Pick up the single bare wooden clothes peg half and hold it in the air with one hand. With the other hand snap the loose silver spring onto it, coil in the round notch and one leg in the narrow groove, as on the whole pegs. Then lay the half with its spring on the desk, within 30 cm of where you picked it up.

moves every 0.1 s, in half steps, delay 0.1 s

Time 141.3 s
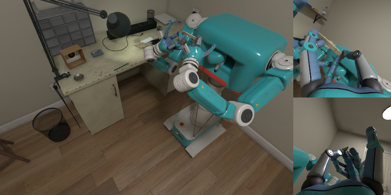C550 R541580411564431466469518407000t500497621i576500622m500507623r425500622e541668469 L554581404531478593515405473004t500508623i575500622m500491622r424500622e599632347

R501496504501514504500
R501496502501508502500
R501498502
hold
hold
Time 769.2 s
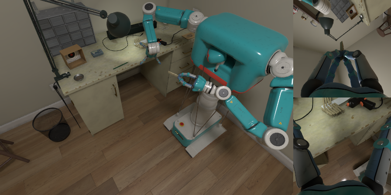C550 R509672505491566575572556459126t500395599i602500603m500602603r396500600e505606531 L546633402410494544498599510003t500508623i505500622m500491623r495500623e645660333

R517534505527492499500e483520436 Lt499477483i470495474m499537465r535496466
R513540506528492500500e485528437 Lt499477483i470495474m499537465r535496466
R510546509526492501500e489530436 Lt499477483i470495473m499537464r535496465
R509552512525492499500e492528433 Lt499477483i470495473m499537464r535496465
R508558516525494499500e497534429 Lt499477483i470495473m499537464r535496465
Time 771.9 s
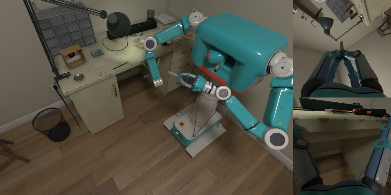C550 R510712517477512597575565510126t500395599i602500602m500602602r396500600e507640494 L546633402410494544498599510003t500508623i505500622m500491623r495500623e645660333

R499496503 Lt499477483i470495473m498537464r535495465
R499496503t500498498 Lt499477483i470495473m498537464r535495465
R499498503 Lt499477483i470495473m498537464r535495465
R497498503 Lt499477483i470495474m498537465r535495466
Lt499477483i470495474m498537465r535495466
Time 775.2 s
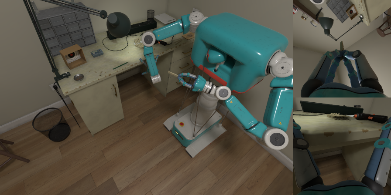C550 R507706520478512597576565509126t500395599i603500602m500603602r396500600e505634498 L546633402410494544498599510003t500508623i505500622m500491623r495500623e645660333

Lt499477483i470495473m498537464r535495465
Lt499477483i470495474m498537465r535495466
Lt499477483i470495474m498537465r535495466
Lt499477483i470495473m498537464r535495465
Lt499477483i470495473m498537464r535495465
Lt499477483i470495473m498537464r535495465
R502498499 Lt499477483i470495474m498537465r535495466
R502500499 Lt499477483i470495474m498537465r535495466
Lt499477483i470495473m498537465r535495466
R501500502 Lt499477483i470495473m498537464r535495465
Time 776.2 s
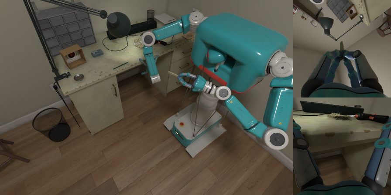C550 R506706521478512597576565509126t500395599i603500601m500603602r396500600e505634498 L546633402410494544498599510003t500508623i505500622m500491623r495500623e645660333

R501500502 Lt499477483i470495473m498537464r535495465
Lt499477483i470495474m498537465r535495466
R500500500 Lt499477483i470495474m498537465r535495466
Lt499477483i470495473m498537465r535495466
R503500501 Lt499477483i470495473m498537464r535495465
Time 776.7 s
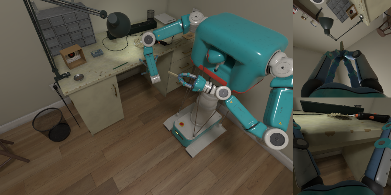C550 R506707521478512597576565509126t500395599i603500601m500603602r396500600e505635498 L546633402410494544498599510003t500508623i505500622m500491623r495500623e645660333

R503500501 Lt499477483i470495473m498537464r535495465
Lt499477483i470495474m498537465r535495466
R500500500 Lt499477483i470495474m498537465r535495466
Lt499477483i470495473m498537465r535495466
R501500502 Lt499477483i470495473m498537465r535495466
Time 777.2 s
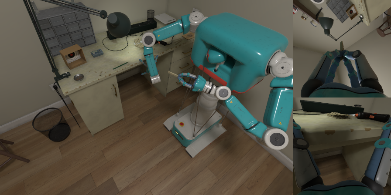C550 R506707521478512597576565509126t500395599i603500601m500603601r396500600e505635498 L546633402410494544498599510003t500508623i505500622m500491623r495500623e645660333

R501500502 Lt499477483i470495473m498537464r535495465
Lt499477483i470495473m498537464r535495465
R502500499 Lt499477483i470495474m498537465r535495466
Lt499477483i470495473m498537465r535495466
R500500500 Lt499477483i470495473m498537465r535495466
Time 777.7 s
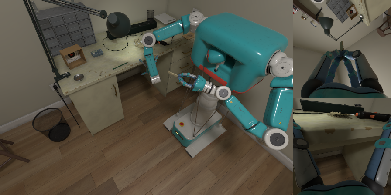C550 R506708521478512597576565509126t500395599i604500601m500603601r396500600e505636498 L546633402410494544498599510003t500508623i505500622m500491623r495500623e645660333

R501500502 Lt499477483i470495473m498537464r535495465
R501502502 Lt499477483i470495473m498537464r535495465
Lt499477483i470495474m498537465r535495466
R501498502 Lt499477483i470495473m498537465r535495466
Lt499477483i470495473m498537465r535495466
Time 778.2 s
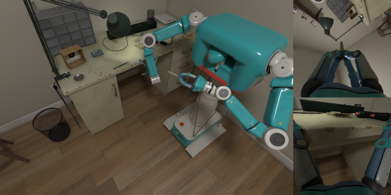C550 R506709521477512597575565509126t500395599i604500601m500603601r396500600e505636498 L546633402410494544498599510003t500508623i505500622m500491623r495500623e645660333

Lt499477483i470495473m498537464r535495465
Lt499477483i470495473m498537464r535495465
R502498499 Lt499477483i470495474m498537465r535495466
Rt500499498 Lt499477483i470495473m498537465r535495466
Lt499477483i470495473m498537465r535495466
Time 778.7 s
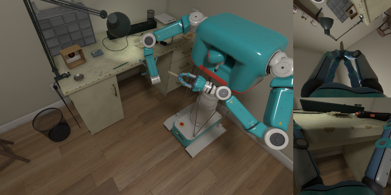C550 R506709521477512597575565509126t500395599i604500600m500603601r396500600e505636498 L546633402410494544498599510003t500508623i505500622m500491623r495500623e645660333

Lt499477483i470495473m498537465r535495466
Lt499477483i470495473m498537464r535495465
Lt499477483i470495473m498537464r535495465
R501498502t500498497 Lt499477483i470495473m498537465r535495466
Lt499477483i470495473m498537465r535495466
Lt499477483i470495473m498537465r535495466
Lt499477483i470495473m498537464r535495465
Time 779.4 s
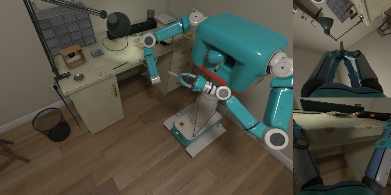C550 R506709521477512597575565509126t500395599i604500600m500604601r396500600e505636498 L546633402410494544498599510003t500508623i505500622m500491623r495500623e645660333

Lt499477483i470495473m498537464r535495465
Lt499477483i470495473m498537465r535495466
Lt499477483i470495473m498537465r535495466
R504500499 Lt499477483i470495473m498537465r535495466
Lt499477483i470495474m498537465r535495466
R504500499 Lt499477483i470495474m498537465r535495466
Lt499477483i470495473m498537465r535495466
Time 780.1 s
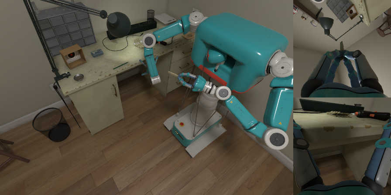C550 R506709521478512597576565509126t500395599i604500600m500604601r396500600e506637497 L546633402410494544498599510003t500508623i505500622m500491623r495500623e645660333

Lt499477483i470495473m498537465r535495466
R501498502 Lt499477483i470495473m498537465r535495466
Lt499477483i470495473m498537464r535495465
Lt499477483i470495473m498537464r535495465
Lt499477483i470495473m498537465r535495466
Lt499477483i470495473m498537465r535495466
Lt499477483i470495473m498537465r535495466
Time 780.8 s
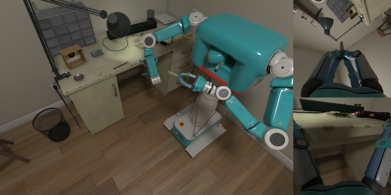C550 R507709521477512597576565509126t500395599i604500600m500604600r396500600e506637497 L546633402410494544498599510003t500508623i505500622m500491623r495500623e645660333

R502500499 Lt499477483i470495474m498537465r535495466
R506502498 Lt499477483i470495473m498537464r535495465
Lt499477483i470495473m498537465r535495466
Rt500499498 Lt499477483i470495473m498537465r535495466
Lt499477483i470495473m498537465r535495466
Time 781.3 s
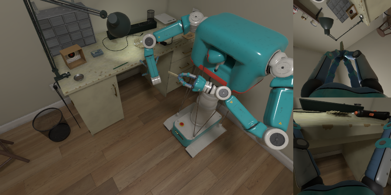C550 R507709520477512597575565509126t500395599i604500600m500604600r396500600e506637497 L546633402410494544498599510003t500508623i505500622m500491623r495500623e645660333

Lt499477483i470495473m498537464r535495465
Lt499477483i470495473m498537464r535495465
Lt499477483i470495473m498537465r535495466
Lt499477483i470495473m498537465r535495466
R502500499 Lt499477483i470495473m498537465r535495466
R504502499 Lt499477483i470495474m498537465r535495466
Lt499477483i470495474m498537465r535495466
R504500499 Lt499477483i470495473m498537465r535495466
